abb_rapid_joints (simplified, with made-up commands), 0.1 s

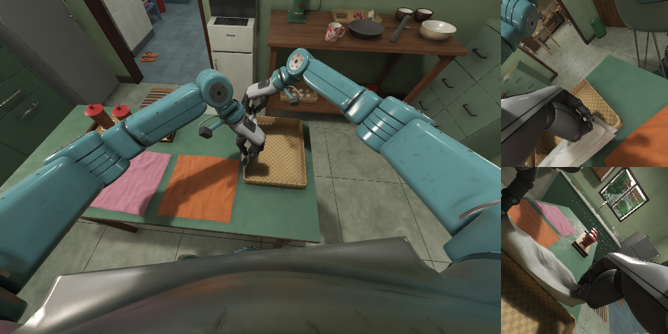R joints 74 17 -63 51 97 -59 -63, 631 -68 913, 14 13 -98, 20 97 16, 0, tips 16 45 122, 21 59 124, 5 59 123. L joints 69 12 -68 86 78 -80 -36, 440 -27 913, 3 16 -99, 22 96 16, 0, tips 15 -44 122, 23 -55 125, 4 -54 124. Torso joints 309. Base. Camera 135 -7 1348, 51 -5 -86, -10 -100 0
T_ROB_R: MoveAbsJ [73.9,17.4,-63.1,50.7,96.8,-58.5,-62.6], v10, fine, tool0;
T_ROB_R: g_MoveTo 0.0;
T_ROB_R: Set_thumb [16.3,44.7,121.6];
T_ROB_R: Set_index [21.2,58.7,124.5];
T_ROB_R: Set_middle [4.8,58.8,123.4];
T_ROB_L: MoveAbsJ [69.3,12.3,-67.8,86.4,77.9,-80.3,-36.5], v10, fine, tool0;
T_ROB_L: g_MoveTo 0.0;
T_ROB_L: Set_thumb [15.1,-44.1,121.8];
T_ROB_L: Set_index [23.4,-54.8,125.0];
T_ROB_L: Set_middle [3.7,-54.0,123.8];
Set_torso [308.9];
Set_base [0.0,0.0,0.0];

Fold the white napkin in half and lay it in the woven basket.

T_ROB_R: MoveAbsJ [71.2,20.5,-61.4,51.7,99.0,-58.4,-66.5], v150, fine, tool0;
T_ROB_R: Set_thumb [18.3,61.1,113.9];
T_ROB_R: Set_index [20.2,43.7,118.3];
T_ROB_R: Set_middle [4.0,55.7,122.3];
T_ROB_L: MoveAbsJ [69.1,8.1,-70.0,83.3,75.2,-79.1,-35.3], v200, fine, tool0;
T_ROB_L: Set_thumb [17.7,-61.9,113.5];
T_ROB_L: Set_index [20.2,-39.4,118.1];
T_ROB_L: Set_middle [4.1,-48.8,121.5];
Set_torso [310.2];
Set_base [0.0,0.1,0.0];
